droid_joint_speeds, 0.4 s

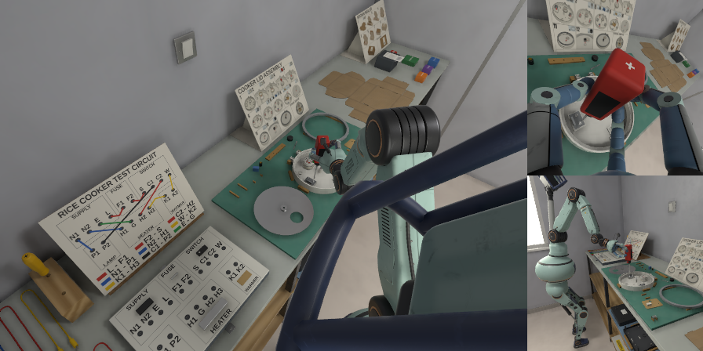R joints 47 29 126 -3 -48 96, 409 -459 214, 64 -67 -37, -72 -69 1, 36, tips 0 -38 147, 15 14 143, -14 13 143. Torso joints 283. Base. Camera 106 337 967, 39 -54 -74, -79 -62 4

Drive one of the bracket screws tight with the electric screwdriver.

[0.00, 0.04, -0.01, 0.00, -0.03, 0.00, 0.85, 0.000, 0.000, 0.000, 0.000, 0.000, 0.000, 0.000, 0.000, 0.000, 0.000, 0.000, 0.000, 0.000]
